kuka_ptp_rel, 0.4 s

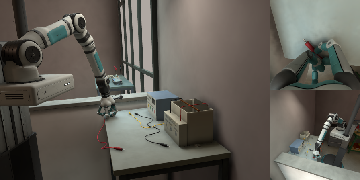R joints -74 60 93 -8 18 -158, 232 559 0, 8 14 -99, -50 -85 -16, 39, tips 0 28 100, 9 -2 132, 16 22 108, -16 22 108, -9 -2 132. Torso joints 843. Base. Camera 649 -776 464, -17 96 -20, 99 16 -5

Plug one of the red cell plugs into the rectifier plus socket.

PTP_REL {A1 -0.01, A2 0.02, A3 -0.05, A4 -0.01, A5 0.05, A6 0.00}
SET_index({index_x -3.2, index_y 0.6, index_z 0.0})
SET_little({little_x 2.4, little_y 0.2, little_z -0.7})
